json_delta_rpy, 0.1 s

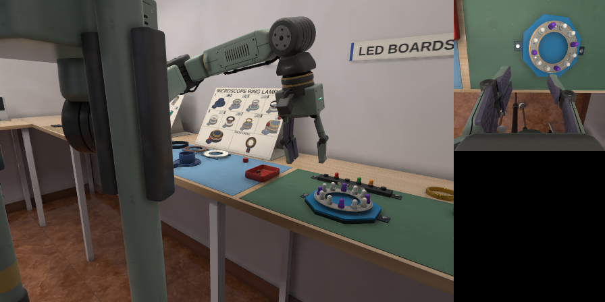R 455 -315 949, 13 -18 -97, -34 -93 13, 56. Base. Camera -129 -317 1096, 92 30 -25, 31 -95 0

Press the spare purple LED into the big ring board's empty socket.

{"arm": {"position": {"x": -8.2, "y": 11.1, "z": 8.6}, "rotation": {"roll": -2.0, "pitch": -1.6, "yaw": 0.1}, "grip": 0.80}}
